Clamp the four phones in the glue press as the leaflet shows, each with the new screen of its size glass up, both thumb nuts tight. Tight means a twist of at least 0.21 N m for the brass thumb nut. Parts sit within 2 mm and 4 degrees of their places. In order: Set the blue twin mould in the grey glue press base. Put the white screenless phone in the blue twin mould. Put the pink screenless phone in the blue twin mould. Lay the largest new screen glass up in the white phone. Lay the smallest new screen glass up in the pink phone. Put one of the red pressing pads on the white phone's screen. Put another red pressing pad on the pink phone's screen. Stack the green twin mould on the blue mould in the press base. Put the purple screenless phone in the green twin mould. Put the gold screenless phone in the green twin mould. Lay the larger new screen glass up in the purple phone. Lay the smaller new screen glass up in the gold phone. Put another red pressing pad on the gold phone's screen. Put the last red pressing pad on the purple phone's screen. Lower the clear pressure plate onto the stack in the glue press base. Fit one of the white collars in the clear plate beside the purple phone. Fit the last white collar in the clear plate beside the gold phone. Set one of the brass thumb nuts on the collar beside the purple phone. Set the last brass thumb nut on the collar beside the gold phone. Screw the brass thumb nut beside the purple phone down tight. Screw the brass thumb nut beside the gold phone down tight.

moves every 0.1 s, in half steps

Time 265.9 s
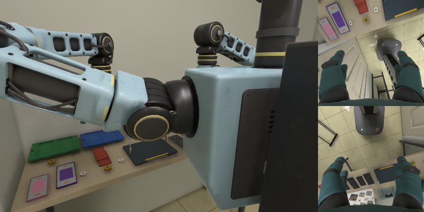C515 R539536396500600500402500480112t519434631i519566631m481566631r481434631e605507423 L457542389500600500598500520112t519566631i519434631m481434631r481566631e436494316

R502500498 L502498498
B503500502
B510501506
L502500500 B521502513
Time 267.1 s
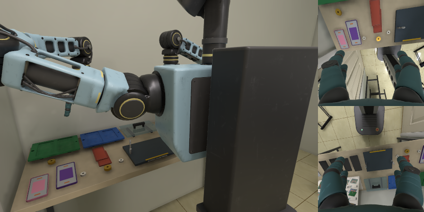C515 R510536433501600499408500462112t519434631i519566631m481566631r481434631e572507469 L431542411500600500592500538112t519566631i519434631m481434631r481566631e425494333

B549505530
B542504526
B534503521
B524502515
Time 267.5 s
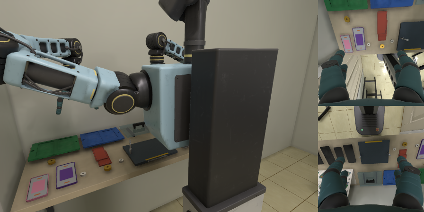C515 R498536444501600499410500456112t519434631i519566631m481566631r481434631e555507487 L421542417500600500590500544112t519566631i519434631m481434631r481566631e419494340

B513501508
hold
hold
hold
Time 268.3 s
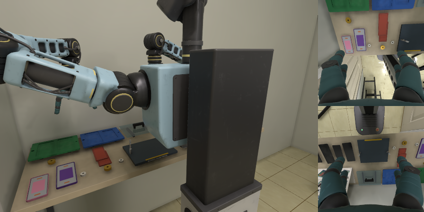C515 R496536446501600500411500454112t519434631i519566631m481566631r481434631e552507490 L419542418500600500589500546112t519566631i519434631m481434631r481566631e418494342

hold
hold
hold
hold
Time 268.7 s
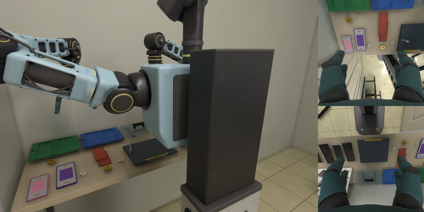C515 R496536446501600500411500454112t519434631i519566631m481566631r481434631e552507490 L419542418500600500589500546112t519566631i519434631m481434631r481566631e418494342

R526512519500518500500t500511500i500490500m500490500r500510500e540490513
R553526537500536500500t500512500i500488500m500488500r500512500e580476520
R581540558500556500500t500511500i500489500m500489500r500511500e623482529
R596548571500568500500t500510499i500490499m500490499r500510499e635500524
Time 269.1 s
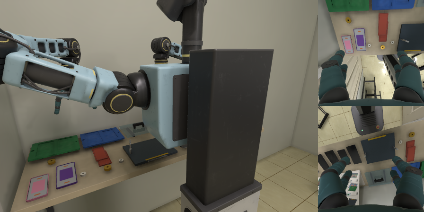C515 R505541453500600500403500476092t519446631i519554632m481554632r481446632e564505493 L419542418500600500589500546112t519566631i519434631m481434631r481566631e418494342

R602552575500574500500t500511500i500489500m500489500r500511500e642518516
R604554577500576500500t500501500i500499500m500499500r500501500
R604556577500578500500t500505500i500492500m500492500r500508500
R604554577500578498500t500503500i500496500m500496500r500504500
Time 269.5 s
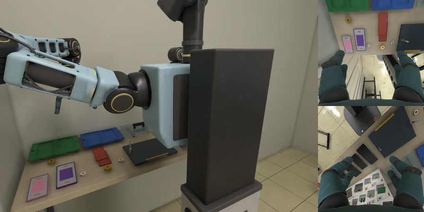C515 R523551466499600499402499522077t519454631i519547631m481547631r481453631e590509495 L419542418500600500589500546112t519566631i519434631m481434631r481566631e418494341

R606556577500578498500i500496500m500496500r500504500
R606554577500576498500i500498500m500498500r500502500
R606556575500576498500t500505500i500492500m500492500r500508500
R606554575500576498500t500502500i500497500m500497500r500503500
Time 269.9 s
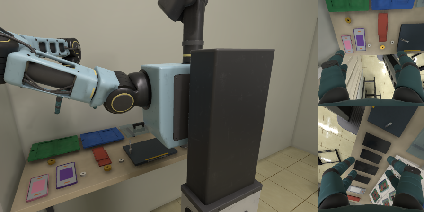C515 R538559478499600499419500558070t519457631i519543631m481543631r481457631e614516486 L419542418500600500589500546112t519566631i519434631m481434631r481566631e418494341

R606554575502578498500t500499500i500500499m500500499r500500499
R608556575502578498500i500503500m500503500r500497500
R608556575502578498500
R608556573502576498500
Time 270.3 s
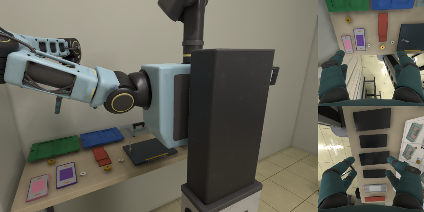C515 R559570493499600499459501591071t519456631i519543631m481543631r481457631e631519471 L419542418500600500589500546112t519566631i519434631m481434631r481566631e418494342

R608554573502576498500
R608554573502576498500
R610554573502578498500
R610556571502578498500
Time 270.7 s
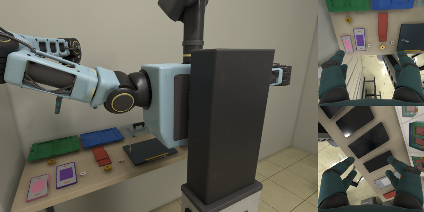C515 R578580505499600499504501600071t519456631i519544631m481544631r481456631e638519460 L419542418500600500589500546112t519566631i519434631m481434631r481566631e418494342

R610556571502576498500
R610556569500576498500
R610556569500576498500
R612556569502578498500
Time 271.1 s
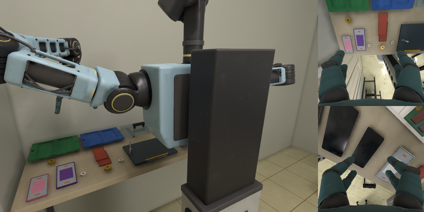C515 R596590517499600498549502587071t519456631i519544631m481544631r481456631e640518457 L419542418500600500589500546112t519566631i519434631m481434631r481566631e418494342

R610556567502576498500
R606552565502574496500
R593544556502564496500
R573536544502550498500
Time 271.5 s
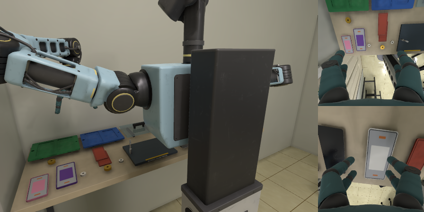C515 R614599528499600499580501559071t519456631i519544631m481544631r481456631e639520460 L420542418500600500589500546112t519566631i519434631m481434631r481566631e418494342

R543520527504530498500
R520508513
R506502502502504498500
R500500500
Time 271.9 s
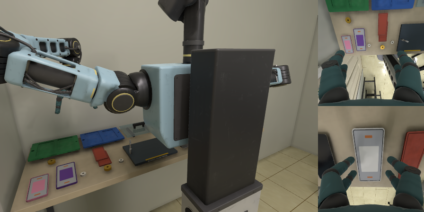C515 R618601530500600500586500552071t519456631i519544631m481544631r481456631e638520461 L420542418500600500589500546112t519566631i519434631m481434631r481566631e418494342

hold
hold
L500504498502498498500
R500498498 L500512502504494494500e492520500
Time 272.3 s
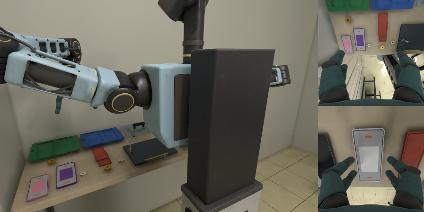C515 R618601531500600500586500552071t519456631i519544631m481544631r481456631e638520461 L420543418501600500589499546112t519566631i519434631m481434631r481566631e418494342

L502524508506488488500e482542502
L508540518508480482500e472566507
L517556532511476474500e466586515
L533568551511476470500e459606533
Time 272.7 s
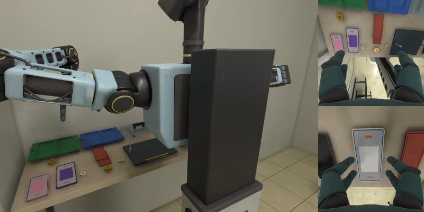C515 R618601531500600500586500552071t519456631i519544631m481544631r481456631e638520461 L422550422512599506582486556112t519566631i519434631m481434631r481566631e414504342

L556576569509478466500e459620557
L584578586505484466500e460628587
L613576599499490470500e467616615
L641566606495500478500e476592643
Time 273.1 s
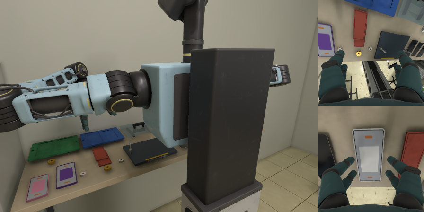C515 R618601531500600500586500552071t519456631i519544631m481544631r481456631e638520461 L437564438531595509572470563112t519566631i519434631m481434631r481566631e407525356

L663556600492508490500e490562668
L674548587492514502500e503536674
L670542566492516514500e521510679
L657538544493518524500e534484669
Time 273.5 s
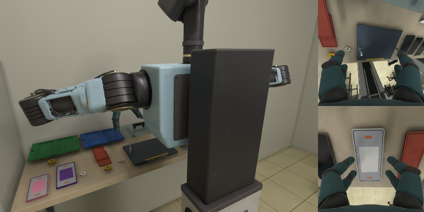C515 R618601531500600500586500552071t519456631i519544631m481544631r481456631e638520461 L466572453529596500577476559112t519566631i519434631m481434631r481566631e407534386

L633538525497516532500e544468651
L604538513501516536500e551460629
L576534504503512534500e549454603
L550528499505510530500e546458579
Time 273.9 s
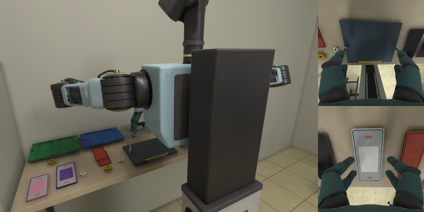C515 R618601531500600500586500552071t519456631i519544631m481544631r481456631e638520461 L484579455509600498585494552112t519566631i519434631m481434631r481566631e415528410

L530520497505506522500e535468553
L514512498504504514500e521480531
Le508490512
L500502498
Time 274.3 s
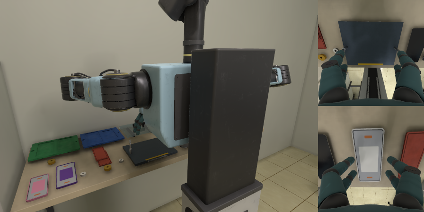C515 R618601531500600500586500552071t519456631i519544631m481544631r481456631e638520461 L486581455500600499587500550112t519566631i519434631m481434631r481566631e420524417

L500500496502500500500
hold
hold
L474504509t500492500i500508500m500508500r500492500
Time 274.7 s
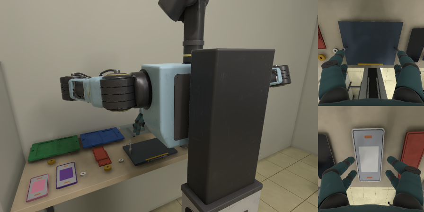C515 R618601531500600500586500552071t519456631i519544631m481544631r481456631e638520461 L487581455500600500587500550112t519566631i519434631m481434631r481566631e420523417

L445508523t500488500i500512500m500512500r500488500
L413514536t500488500i500512500m500512500r500488500
L397516543t500489500i500511500m500511500r500489500
L389518547t500489500i500511500m500511500r500489500
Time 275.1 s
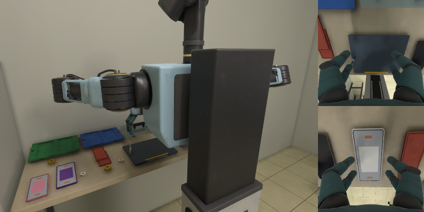C515 R618601531500600500586500552071t519456631i519544631m481544631r481456631e638520461 L474584461500600500587500550090t519552631i519447631m481447631r481553631e416524412

L387518549t500489500i500511500m500511500r500489500
L387518551500502502500t500489500i500511500m500511500r500489500
L385518551t500489500i500511500m500511500r500489500
L385520551t500489500i500511500m500511500r500489500
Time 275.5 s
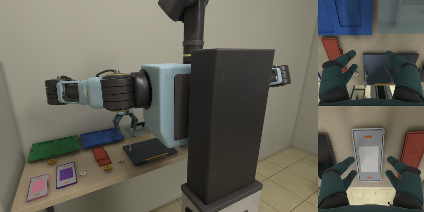C515 R618601531500600500586500552071t519456631i519544631m481544631r481456631e638520461 L452587471500600499587500549060t519537631i519461631m481461631r481540631e413525407

L385520549t500488500i500511500m500511500r500489500
L385518549t500488500i500512500m500512500r500488500
L385518549t500488500i500512500m500512500r500488500
L387518549t500494500i500512500m500512500r500488500
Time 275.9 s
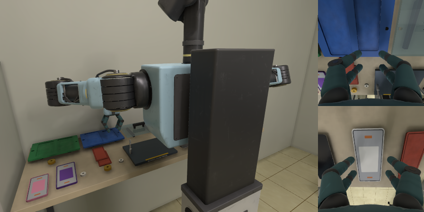C515 R618601531500600500586500552071t519456631i519544631m481544631r481456631e638520461 L432591480501600499587500549033t519523631i519474632m481474632r481526632e413526407

L393518547504500502500t500496500i500506500m500506500r500494500
L409514542t500497499i500503499m500503499r500497499
L429510530t500499500i500502500m500502500r500498500
L458506517
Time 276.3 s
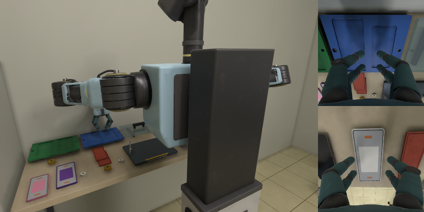C515 R618601531500600500586500552071t519456631i519544631m481544631r481456631e638520461 L417594487501600499587500549025t519520631i519479631m481479631r481521631e416527411

L482502508502502502500
Li500501500m500501500r500499500
hold
hold
hold
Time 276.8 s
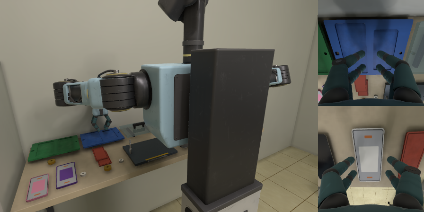C515 R618601531500600500586500552071t519456631i519544631m481544631r481456631e638520461 L416594488500600500588500548025t519521631i519480631m481480631r481520631e416528412

hold
hold
L500498496
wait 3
L498514496
L496528496500498500500
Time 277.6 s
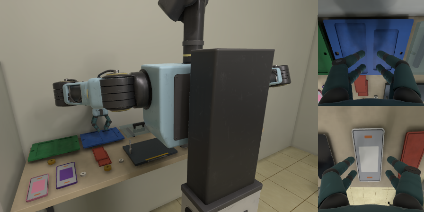C515 R618601531500600500586500552071t519456631i519544631m481544631r481456631e638520461 L416595488500600500588500548025t519521631i519480631m481480631r481520631e416528412

L494540496
L496542496
L498540496
L500534496
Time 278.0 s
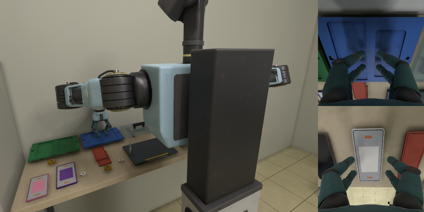C515 R618601531500600500586500552071t519456631i519544631m481544631r481456631e638520461 L415602488500600500587500549025t519521631i519480631m481480631r481520631e417531413

L498524496
hold
hold
Lt500494500i500506500m500506500r500495500
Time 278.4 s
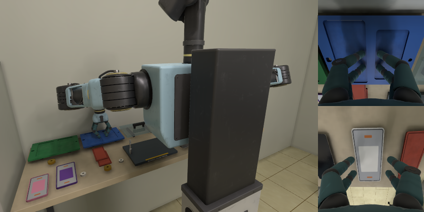C515 R618601530500600500586500552071t519456631i519544631m481544631r481456631e638520461 L415604488500600500587500549024t519520631i519480631m481480631r481520631e418532413

hold
Lr500495500
Lt500494500i500506500m500506500r500494500
Lt500494500i500506500m500506500r500495500
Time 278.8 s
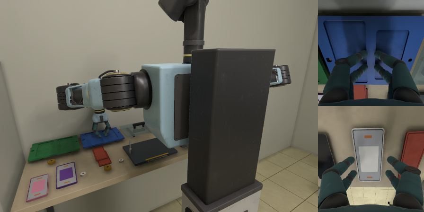C515 R618601531500600500586500552071t519456631i519544631m481544631r481456631e638520461 L415604488500600500587500549014t519515632i519485632m481485631r481516631e418532413

Lt500499500i500501500m500501500r500497500
Lt500494497i500510496m500509496r500491496
hold
hold
Lt500495499i500508497m500508498r500493498
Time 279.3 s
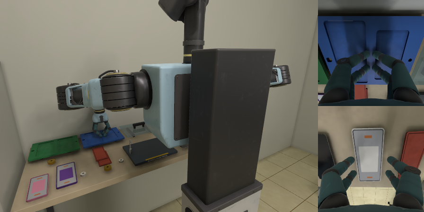C515 R618601531500600500586500552071t519456631i519544631m481544631r481456631e638520461 L415603488499600500587500549004t519510630i519490630m481490630r481510630e418532413

Lt500496499i500507497m500507498r500493498
Lt500495498i500509496m500508497r500492497
Lt500494498i500510496m500510496r500490496
Lt500493497i500511495m500511495r500489495
L500504496i500513495m500512495r500488495
Lt500492497i500514494m500513494r500487494
Lt500491496i500515493m500515493r500486493
Lt500490495i500516492m500516492r500484492
L500504496500500498500t500489495i500517491m500517492r500483492
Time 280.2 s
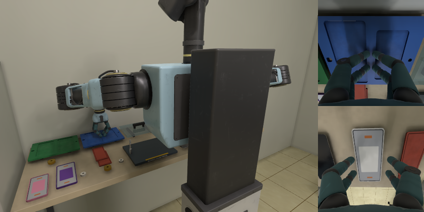C515 R618601531500600500586500552071t519456631i519544631m481544631r481456631e638520461 L415603488499600500587500549003t519510630i519490630m481490630r481510630e417532413

Li500519491m500518491r500482491
Lt500488494i500520490m500519490r500481490
L502500496t500487494i500521489m500520489r500480489
L510482492t500486493i500522488m500521488r500479488
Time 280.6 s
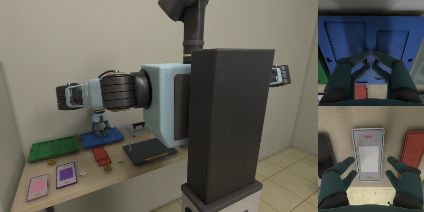C515 R618601531500600500586500552071t519456631i519544631m481544631r481456631e638520461 L415603488500600500587500549003t519510630i519490630m481491630r481510630e417532413

L524460487t500485492i500523487m500523487r500477487
L553438473i500524486r500476487
L581428460t500484492i500525485m500525486r500475486e477464471
L603428451t500483491i500526484m500526484r500474485
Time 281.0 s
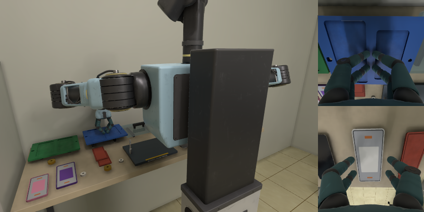C515 R618601531500600500586500552071t519456631i519544631m481544631r481456631e638520461 L423596484500600501587500549003t518510630i519490630m481490630r481510630e414528408

L613436447t500482491i500527484m500527484r500473484
L617446445
L620454443
L624462441
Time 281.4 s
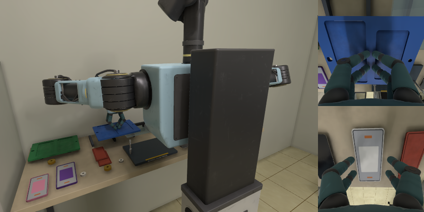C515 R618601531500600500586500552071t519456631i519544631m481544631r481456631e638520461 L443586475500600501587500549003t518510630i519490630m481490630r481510630e412524405

L626470441
L628480439
L628488439
L628496439
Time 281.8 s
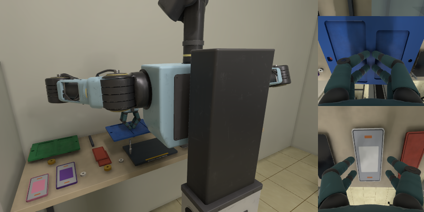C515 R618601531500600500586500552071t519456631i519544631m481544631r481456631e638520461 L465582465500600501587500549003t518509630i519490630m481490630r481509630e413523408

L624500443e533500551
L607502449
L583502460
L551500473
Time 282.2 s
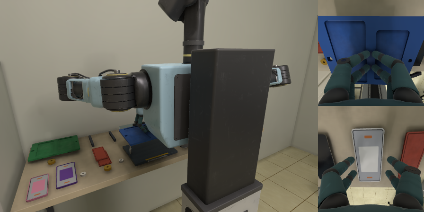C515 R618601531500600500586500552071t519456631i519544631m481544631r481456631e638520461 L484583457500600501587500549003t518509630i519490630m481490630r481509630e419524416

hold
hold
L500498496500502500500
hold
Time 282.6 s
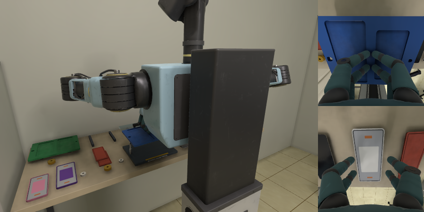C515 R618601531500600500586500552071t519456631i519544631m481544631r481456631e638520461 L487583455500600500587500549003t518509630i519490630m481490630r481509630e420524418

hold
L502500498498498502500
R498500496 L502504500496498504500
R494512496 L502508500
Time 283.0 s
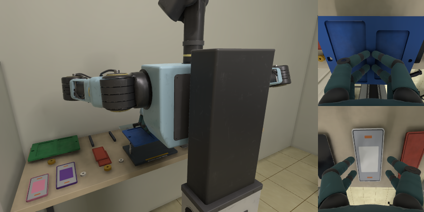C515 R618601531500600500586500552071t519456631i519544631m481544631r481456631e638520461 L487583456499600499587501549003t518509630i519490630m481490630r481509630e421524419

R492526494500498500500 L500510498
R492534494 L500508498
R494534496t500504500i500496500m500496500r500504500 L500506496
R498524496 L500506498
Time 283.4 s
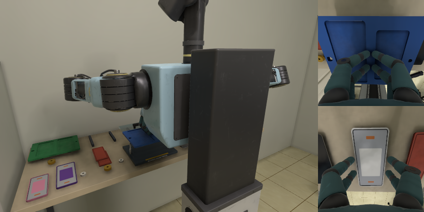C515 R617606530500600499585500552070t519457631i519543631m481543631r481457631e637521463 L487585456498600498587503549003t518509630i519490630m481490630r481509630e422525419

Rt500505500i500496500m500496500r500504500 L500506498
Rt500505500i500496500m500496500r500504500 L500504498
Ri500495500m500495500r500505500 L500504498
R500500498t500505500
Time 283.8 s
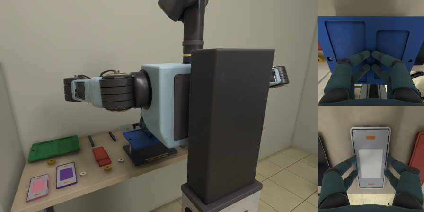C515 R617608530500600500585500552062t519462631i519540631m481540631r481460631e637521463 L487587456498600498587503549003t518509630i519490630m481490630r481509630e422525419

Rt500505500r500505500
Rt500505500i500495500m500495500r500505500
R500500498t500501500i500495500m500495500r500505500
R500500498i500495500m500495500r500505500
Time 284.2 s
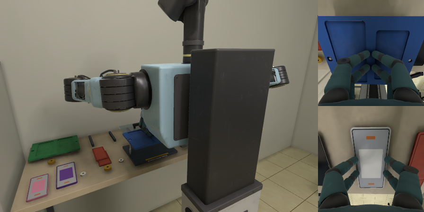C515 R617608530500600500585500552056t519465631i519537631m481537631r481464631e637521463 L487587456498600498587503549003t518509630i519490630m481490630r481509630e422526419

Ri500495500m500495500r500505500
Ri500499500m500499500r500501500
Rt500504499i500495499m500495499r500506499
Rt500507499i500489498m500489498r500511498
Rt500510498i500485497m500485497r500515497
hold
Rm500485498
Rt500510499
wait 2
L500508498
L500520496
